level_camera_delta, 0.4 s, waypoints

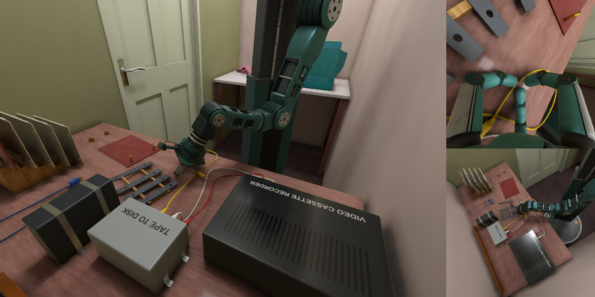R -141 431 594, -38 81 44, 39 -29 87, 15, tips 0 -15 137, 14 8 137, -14 8 136. Base. Camera 438, 0 52 85, 100 -1 0

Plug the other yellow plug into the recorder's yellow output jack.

R500505501500500501486t500507500i492495500m505497500 B500500500
